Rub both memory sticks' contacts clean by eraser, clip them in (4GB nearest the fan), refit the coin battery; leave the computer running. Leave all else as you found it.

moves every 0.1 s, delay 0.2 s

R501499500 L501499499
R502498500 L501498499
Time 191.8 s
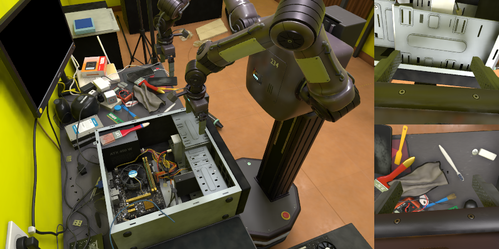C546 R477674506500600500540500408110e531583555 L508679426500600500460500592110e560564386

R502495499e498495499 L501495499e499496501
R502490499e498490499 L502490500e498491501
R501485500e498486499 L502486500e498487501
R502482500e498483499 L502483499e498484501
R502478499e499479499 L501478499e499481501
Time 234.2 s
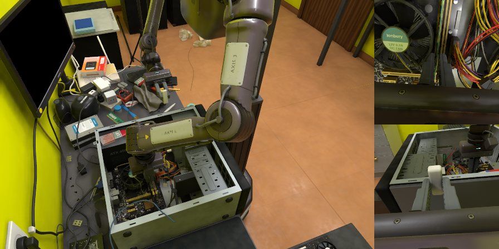C546 R479675457534521408406500465018e472602570 L467716387500600500594500535006e528609359

hold
hold
hold
L501497500
L501495500
L501493500
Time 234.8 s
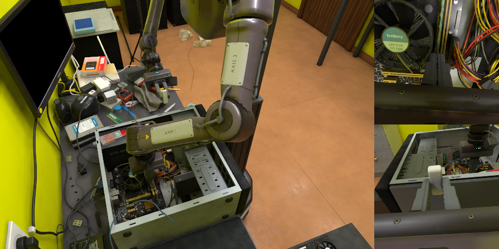C546 R479675457534521408406500465018e472602570 L467716387500600500594500535000e528609359

L501490500
L501485500
L501480500
L501476499
L501478499
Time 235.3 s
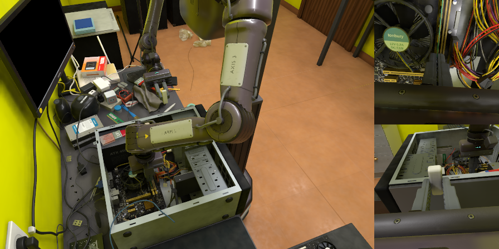C546 R479675457534521408406500465018e472601571 L467714388500600499594500535000e528609359

L500489500
hold
hold
hold
L503477502
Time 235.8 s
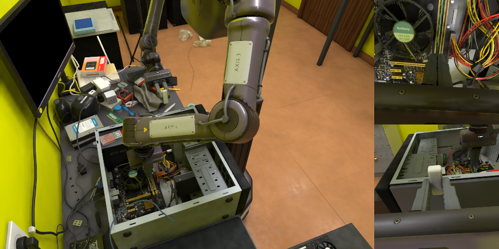C546 R479675457534521408406500465018e472602570 L467706387500600500594500535000e529606356

L504455503501500500500
L504448504502497502500
L504450508505493504500
L504453512509487508500
L505458515513482511500
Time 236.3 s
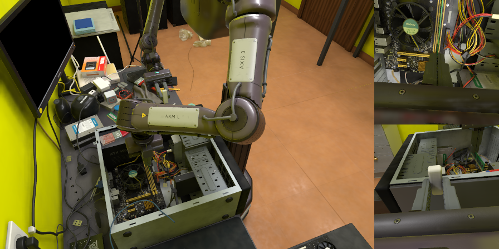C546 R479675457534521408406500465018e472602570 L468689389498600502592501538000e532602352

L505466519515480510500
L505475522517480507500
L504486524519481499500
L504494524521483492500
L503499525523484489500e499504502
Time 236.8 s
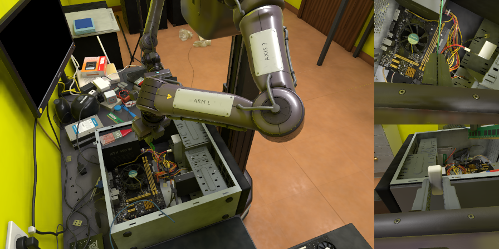C546 R479675457534521408406500465018e472602570 L470670399478595523574500568000e547591346

L504502526523484489500
L504503527522484489500
L505504528522484489500
L504504528523484489500
L503503527523484489500
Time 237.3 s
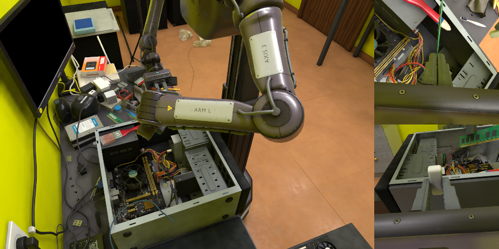C546 R479675457534521408406500465018e472602570 L471671413483582555546457578000e549594347

L502503526522483489500
L502503526522483489500
L502502526522484489500
L501503525522484490500
L501506523521485490500
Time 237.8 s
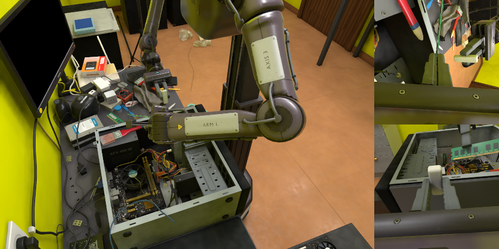C546 R479675457534521408406500465018e472602570 L471673427476556579510420559000e553601353

L501510520518486491500
L501516512511492495500
L501520505504497498500
L500514501
L501505500
